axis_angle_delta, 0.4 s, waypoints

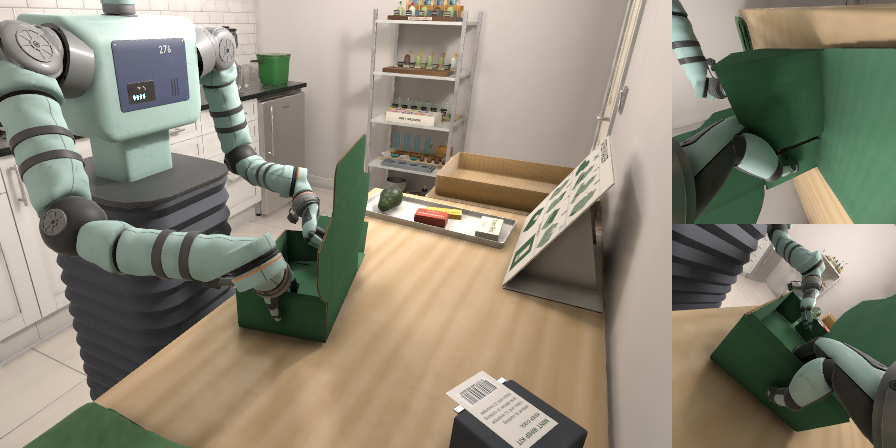R 467 -145 46, -2 12 -99, -17 98 12, 21, tips 13 26 103, 18 59 105, 4 60 105. L 447 103 47, 79 15 -59, -19 98 -1, 0, tips 11 -29 104, 17 -39 104, 3 -41 105. Base. Camera 855 -722 528, -40 82 -41, 89 45 2

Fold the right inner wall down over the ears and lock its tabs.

right position: -0.2 -0.2 -1.1; rotation: -0.97 -0.25 0.00 1.1; gripper: 0.0; thumb: 0.2 1.6 -0.5; index: -0.1 -1.4 -0.3; middle: 0.0 -0.7 -0.1
left position: 0.0 0.0 0.0; rotation: 0.24 -0.96 -0.11 0.4; thumb: 0.3 -2.1 -0.8; index: -0.1 1.3 -0.7; middle: 0.0 0.5 -0.4
base: 0.0 0.0 0.0
